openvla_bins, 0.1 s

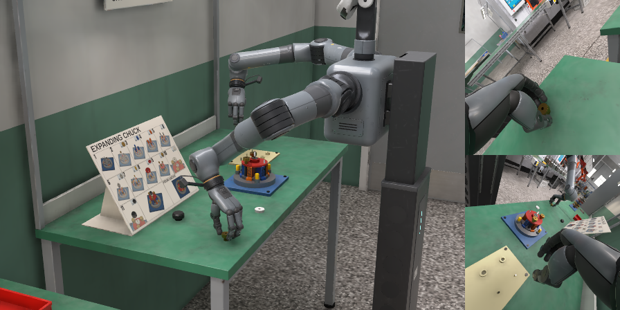R 28 -134 2518, 0 95 31, -12 30 -95, 28, tips 17 25 123, 26 69 125, 6 70 124, -13 40 66. L -22 230 1862, 1 95 31, -73 -21 65, 29, tips 17 -24 124, 26 -70 125, 6 -69 125, -13 -40 66. Base. Camera 813, 0 -95 -31

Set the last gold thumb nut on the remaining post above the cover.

128 128 128 128 128 128 75 128 128 128 128 128 128 128 128 128 128 128 128 128 128 128 128 128 128 53 128 126 128 128 130 128 128 131 128 128 128 128 128 128 128
